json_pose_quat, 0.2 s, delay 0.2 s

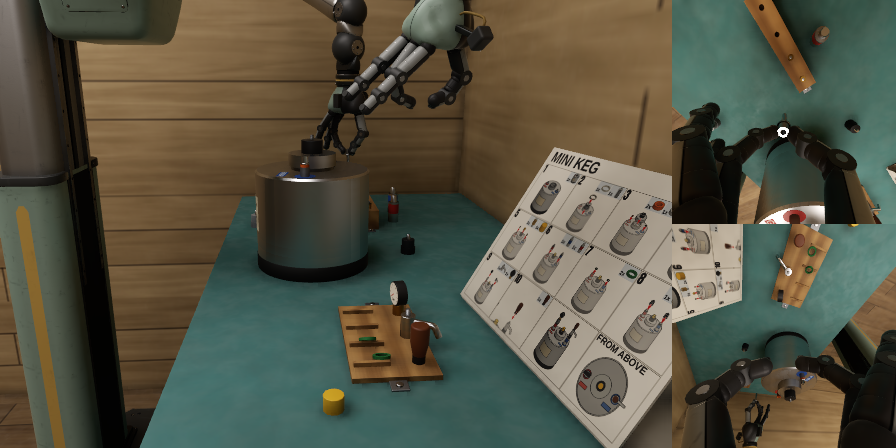R 526 -288 341, -13 28 -95, -91 -41 1, 23, tips 0 -21 129, 23 102 129, 0 19 131, -23 103 129. L 477 267 208, 0 2 -100, 79 -61 -1, 7, tips 0 12 144, 23 -78 145, 0 -12 146, -23 -78 145. Base. Camera 355 -1030 388, 7 96 -28, 100 -7 0
{"right": {"position": [0.526, -0.288, 0.341], "rotation": [0.083, -0.828, 0.539, 0.134], "gripper": 0.023, "thumb": [0.000, -0.021, 0.129], "index": [0.023, 0.102, 0.129], "middle": [0.000, 0.019, 0.131], "ring": [-0.023, 0.103, 0.129]}, "left": {"position": [0.477, 0.267, 0.208], "rotation": [0.009, -0.896, -0.443, -0.006], "gripper": 0.007, "thumb": [0.000, 0.012, 0.144], "index": [0.023, -0.078, 0.145], "middle": [0.000, -0.012, 0.146], "ring": [-0.023, -0.078, 0.145]}, "base": [0.000, 0.000, 0.000]}

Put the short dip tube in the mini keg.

{"right": {"index": [0.023, 0.103, 0.130], "middle": [0.000, 0.020, 0.131], "ring": [-0.023, 0.102, 0.130]}, "left": {"position": [0.442, 0.194, 0.261], "rotation": [0.016, -0.863, -0.505, -0.002], "gripper": 0.000, "thumb": [0.000, 0.001, 0.139], "middle": [0.000, 0.005, 0.138], "ring": [-0.023, -0.077, 0.146]}}
